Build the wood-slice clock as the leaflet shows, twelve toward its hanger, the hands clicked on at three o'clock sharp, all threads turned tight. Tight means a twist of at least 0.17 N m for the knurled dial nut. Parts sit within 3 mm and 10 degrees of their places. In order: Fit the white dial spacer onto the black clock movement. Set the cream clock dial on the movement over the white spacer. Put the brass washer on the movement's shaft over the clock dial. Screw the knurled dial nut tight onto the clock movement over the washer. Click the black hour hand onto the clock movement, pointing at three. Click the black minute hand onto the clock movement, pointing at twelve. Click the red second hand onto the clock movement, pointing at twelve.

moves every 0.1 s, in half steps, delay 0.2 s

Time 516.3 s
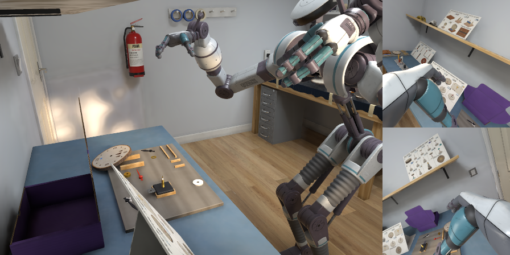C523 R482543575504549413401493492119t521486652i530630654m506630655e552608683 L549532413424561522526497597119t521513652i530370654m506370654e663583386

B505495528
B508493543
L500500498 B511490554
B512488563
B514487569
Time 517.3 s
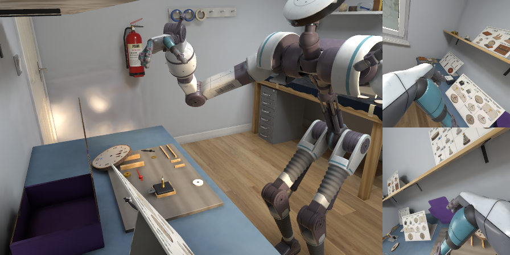C523 R475543521532549419409493459119t521486652i530630654m506630655e505608646 L591532391421561496492497600119t521513652i530370654m506370654e708584403

B508493542
B506495528
B503497513
hold
hold
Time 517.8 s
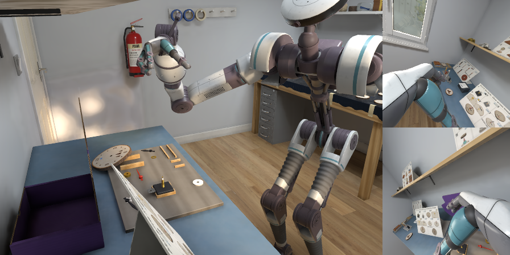C523 R479543491547549427418493443119t521486652i530630654m506630655e485608619 L617532384423561482474497597119t521513652i530370654m506370654e729584418

hold
hold
hold
hold
hold
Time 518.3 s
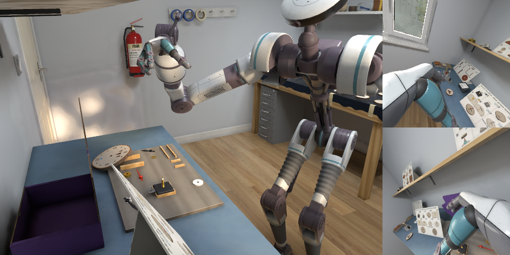C523 R479543490547549427418493443119t521486652i530630654m506630655e485608619 L618532384423561481474497596119t521513652i530370654m506370654e730583418

hold
Ri499500500m500497500
Ri497500500m500476497
Ri494500499m501442479
Ri493500499m502433450
Rm502455446
Rm502483463
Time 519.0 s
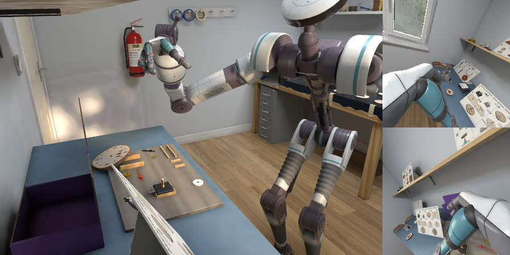C523 R479543490547549427418493443114t521486652i528629654m506613653e485608619 L618532384423561481474497596119t521513652i530370654m506370654e730583418

hold
Rm500499495
Rm500500498
hold
hold
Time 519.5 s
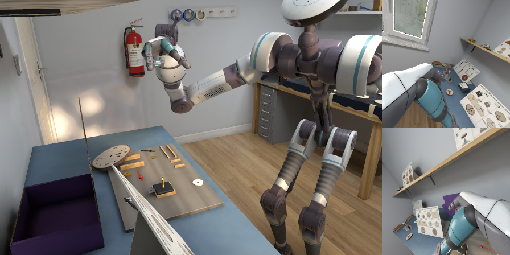C523 R479543490547549427418493443085t521486652i522629653m508554593e485608619 L618532384423561481474497596119t521513652i530370654m506370654e730583418

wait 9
R501504498501500503500t500503501i500490502 L492502497498502499500t500497501i500503501m500503500
R503510495501498506500t500507501i500486502 L480502494494502498500t500494501i500507501m500507500
R506518492505496511500t500509501i500485501 L465504488489504498500t500491501i500510501m500510500
R508526488506494516500t500510500i500488500 L448508484485508497500t500490500i500510500m500511500
R511532483508490520500t500510500i500490500 L430514482480510494500t500489500i500509500m500511500
R512538479509490523500t500511500i500490496 L419518481476510493500t500489500i500509500m500511500
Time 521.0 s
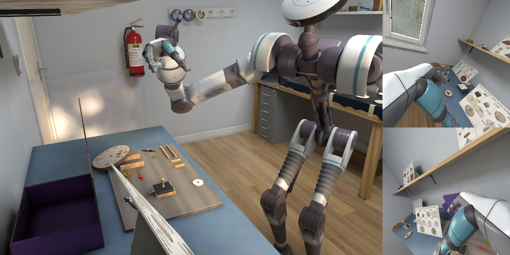C523 R479546489546552428419490442071t522493653i522615655m508554593e485608619 L614532383424561480476501597109t522507653i530378655m506377654e731581418

R510534482507490519500t500511500i501490490 L425520486479510495500t500489500i500510500m500510500
R509528487506492516500t500510499i502490485 L438520495482508498500t500489500i500510500m500510500
R508524488505494513500t500510493i502491485 L448518499484508499500t500489500i500510500m500511500
R509522490505494513500t502511486i501496492 L451518498487508498500t500489500i500510500m500511500
R508524488505492513500t502510482i501496496 L448522499487506498500t500490500i500511500m500511500
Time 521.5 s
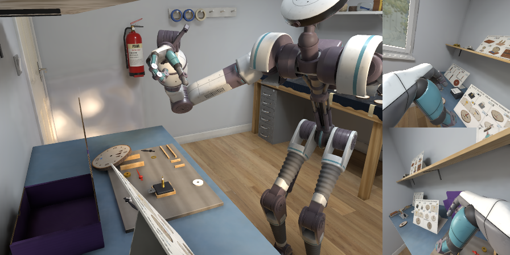C523 R482555485541565436427481434045t522510653i523597644m508554593e485608618 L594537379426562475485520597076t522490653i530394655m506394654e735560418

R507526490507492512500t501509487i500497499 L443524505485506497500t500491500i500511500m500511500
R505528489507492512500t500504493 L440528510486508495500t500491500i500511500m500511500e463374504
R506526487505492513500t500503498 L439532507486508495500t500491500i500506500m500505500e450396495
R509528487505492513500i500499500 L437536511486508495500t500493500i500506500m500505500e438418485
R510530485507490514500t500502500 L434542516485510494500t500494498i500507498m500504499e426434477
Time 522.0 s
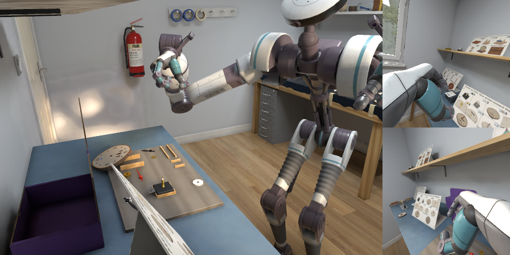C523 R484562482537573443435476428026t524525634i525589635m508554593e484608616 L580543379426561472492533594043t522475653i530411655m506412655e733524421

R510532485507490514500t501500500i500501500 L433544520484510494500t500501500i500502500m500501500e419446474
R507522490505492511500t500501500i500499500 L451532515489508498500t500499500m500501500e440466481
Ri500499500 L478514507t501490498i500506499m500503499e474488492
R502498501500500500500i500499500 Lt500501500i500500499m500500501e497502498
Lt499502501i500498500m500499500
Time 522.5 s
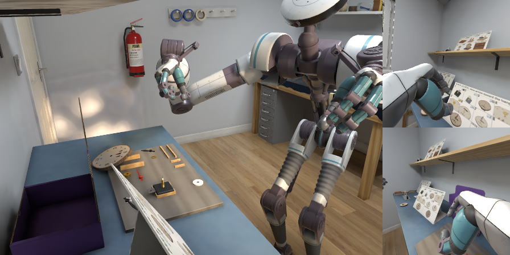C523 R486570479532581450445473421024t524527633i525589635m508554593e484609615 L564554383427561469501545589032t522469653i530417655m506416654e714506416

Ri500501500 L503498499500500500500i500496501
L500500500
hold
R498502499
L500500500
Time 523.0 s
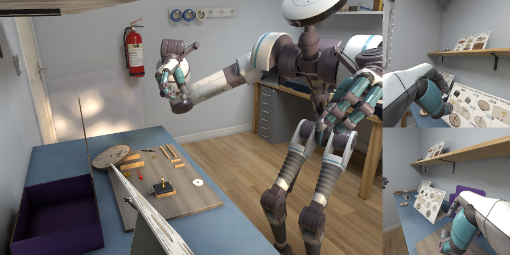C523 R486570479532581450445473421023t524528633i525589635m508554593e484608615 L564554383427561469501546589031t521468653i530417655m506416654e714506416

R500500500
hold
hold
hold
Re492472523
Re484444545
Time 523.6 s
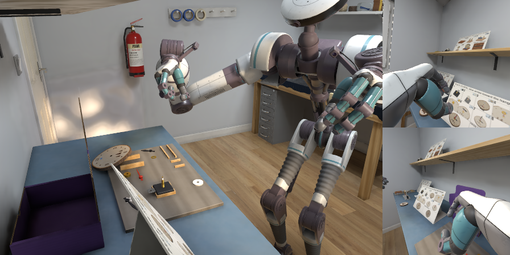C523 R486570479532581450445473421023t524528633i525589635m508554593e484609615 L563554383427561469501546589031t521468653i530417655m506416654e714506416

Re485436548
Re489438545
Re491440542
Re493442536
Re494444534
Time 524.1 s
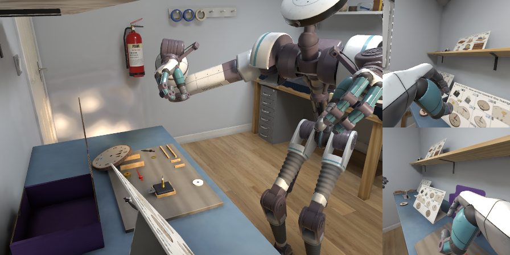C523 R486570479531581451445473421023t524528633i525589635m508554593e481596624 L563554383427561469501546589031t521468653i530417655m506416654e714506416

Re495444528
Re497448527
Re498450525
Re499454523
Re499456519
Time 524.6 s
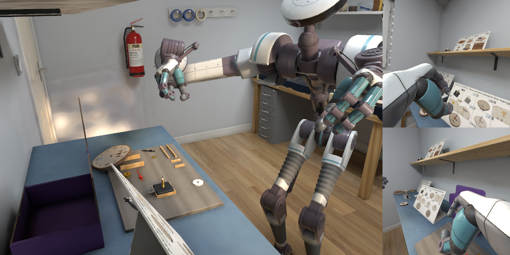C523 R486570479531581451445473421023t524528633i525589635m508554593e479581632 L563554383427561469501546589031t521468653i530417655m506416654e714506416

Re500458514
Re500460514
Re500462510
R499502502e502464516
Re502466511
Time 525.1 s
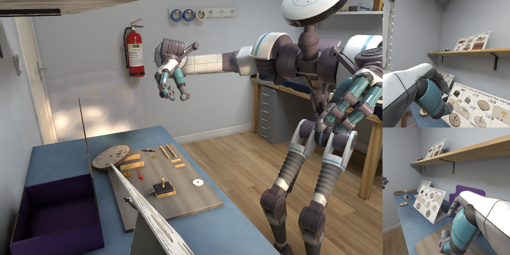C523 R486570479532581451445473421023t524528633i525589635m508554593e479569637 L563554383427561469501546589031t521468653i530417655m506416654e714506416

hold
hold
hold
hold
hold
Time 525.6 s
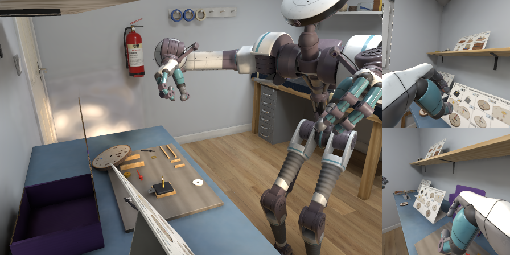C523 R486570479532581450445473421023t524528633i525589635m508554593e479563639 L563554383427561469501546589031t521468653i530417655m506416654e714506416

R501502498 L496502502498500499500
R502506497501498503500 L489506505496502499500
R503510495504496505500 L478512507494504498500
R506516492504494508500 L470516509492504497500
R505522489505492511500e493498481 L461520515489506495500
R506526487507490512500 L454528522486508493500
